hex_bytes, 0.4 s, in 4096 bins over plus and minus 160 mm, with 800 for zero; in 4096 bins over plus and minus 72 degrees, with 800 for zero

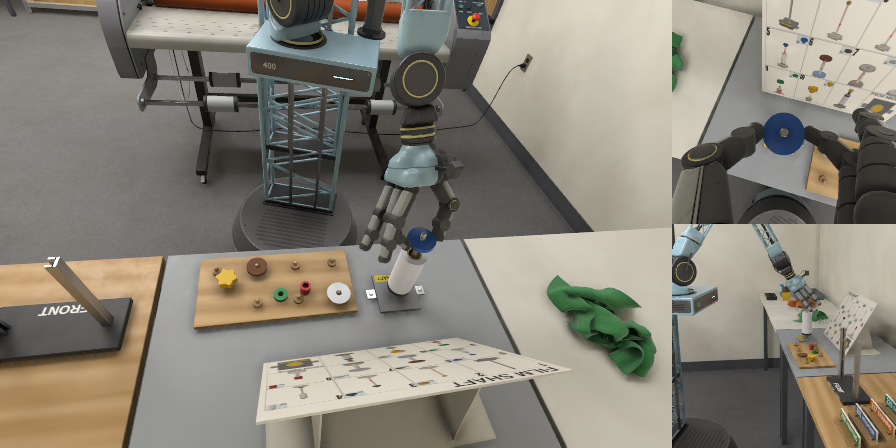R 220 483 406, 21 84 -51, -93 0 -37, 50, tips 0 -38 176, 30 98 176, 0 35 178, -30 105 172. Base. Camera 701, 8 75 65, 99 -11 0

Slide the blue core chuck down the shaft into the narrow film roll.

7888058AF800800800C48800800800800800800800800800800800800800800800
